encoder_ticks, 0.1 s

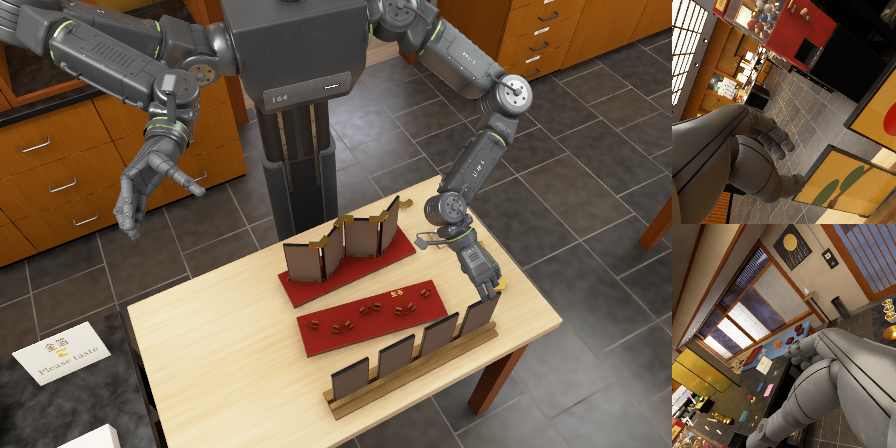R joints -10 127 23 134 -145 70 15, 529 -298 1468, 96 27 -12, 26 -96 -6, 81, tips 13 -10 103, 18 89 104, 3 90 105, -11 90 102, -24 88 86. L joints 48 46 -78 100 3 -70 70, 567 243 999, 21 31 -93, -97 -4 -23, 24, tips 13 -21 104, 20 -58 105, 5 -57 105, -8 -34 55, -18 -33 50. Torso joints 913. Base. Camera 1019 -194 2011, -58 15 -80, 30 95 -4
1936,3490,2304,3576,395,2845,2218,81,13,-10,103,18,89,104,3,90,105,-11,90,102,-24,88,86,2598,2573,1166,3190,2087,1251,2843,24,13,-21,104,20,-58,105,5,-57,105,-8,-34,55,-18,-33,50,913,0,0,2048

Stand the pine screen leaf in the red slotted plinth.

1937,3490,2304,3577,395,2845,2218,81,13,-10,103,18,89,104,3,90,105,-11,90,102,-24,88,86,2595,2565,1168,3158,2073,1252,2849,24,13,-21,104,20,-58,105,5,-57,105,-8,-34,55,-17,-33,50,913,0,0,2048
